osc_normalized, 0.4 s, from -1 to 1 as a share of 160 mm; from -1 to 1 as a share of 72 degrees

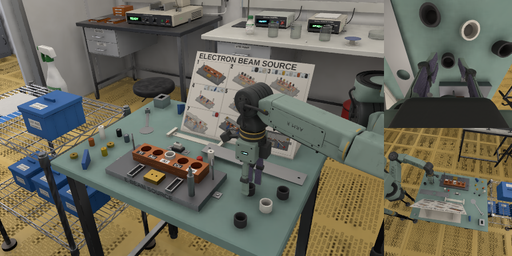R 471 264 37, 1 0 -100, 0 100 0, 46. Base. Camera 211 909 595, 49 -72 -49, -84 -54 -5

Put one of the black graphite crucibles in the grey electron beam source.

[0.000, 0.000, 0.000, 0.000, 0.000, 0.000, 0.62, 0.000, 0.000, 0.000]
